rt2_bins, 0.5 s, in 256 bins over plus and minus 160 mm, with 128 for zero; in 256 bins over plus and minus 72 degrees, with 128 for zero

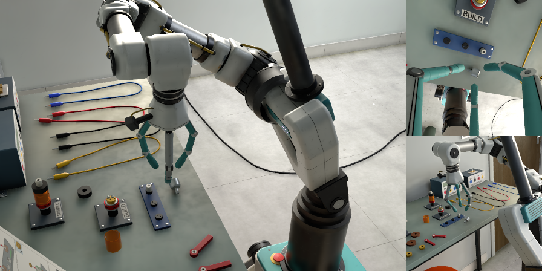R 457 47 78, 1 -15 -99, -24 -96 15, 42, tips 0 -28 199, 24 13 199, -24 14 199. Camera 668 879 766, -27 -77 -57, -94 33 0

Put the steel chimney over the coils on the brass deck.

0 116 125 118 126 131 147 192 128 128 128 128 128 128 128 128 128
